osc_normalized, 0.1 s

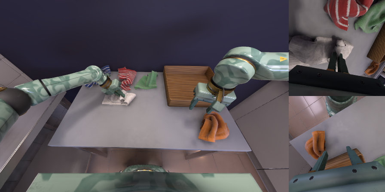R 363 -237 980, -1 0 -100, 27 96 0, 60. L 543 145 839, -1 -52 -85, 0 -85 52, 7. Base. Head 0 52. Camera 153 0 1337, 62 0 -79, 0 -100 0

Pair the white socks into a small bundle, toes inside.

[0.000, 0.000, 0.000, 0.000, 0.000, 0.000, -0.09, -0.002, 0.007, -0.003, -0.026, 0.006, 0.005, 0.92, 0.000, 0.000, 0.000, 0.000, 0.000]
